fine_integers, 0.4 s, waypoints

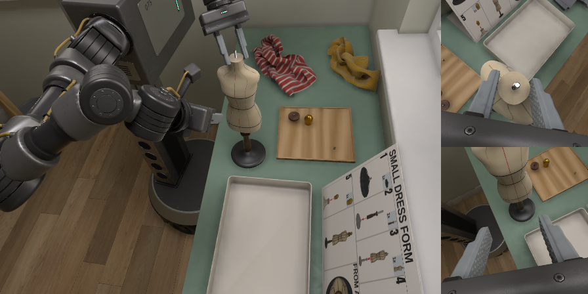R 384 -327 1204, 5 66 -75, 100 -9 -1, 59. L 400 -141 1217, 40 -48 -78, -77 -64 0, 37. Camera 657 -746 1745, -31 51 -80, 93 33 -14
38431,-32650,120431,-18875,-17157,-7064,5887,40037,-14091,121674,24623,-11594,8651,3682

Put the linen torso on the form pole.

38419,-32658,120434,-18874,-17158,-7066,5938,40016,-14027,120729,24630,-11614,8660,2749
